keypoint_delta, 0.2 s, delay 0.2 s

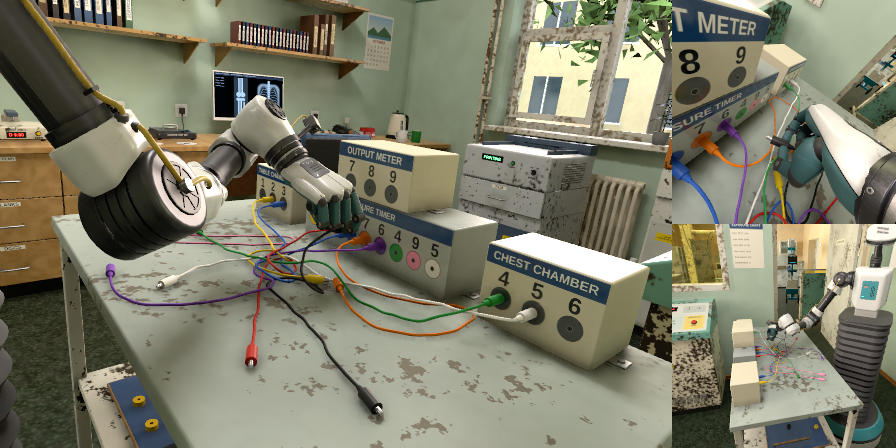R 25 226 728, 26 96 9, 78 -16 -60, 1, tips 18 35 106, 19 57 108, 6 45 63, -10 43 56, -22 42 51. Base. Camera 1109, 2 27 96, 100 -8 0

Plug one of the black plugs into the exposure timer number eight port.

R486508504547485495534484495t503523485i505478484m500500500r500499500l500500500 B500500500
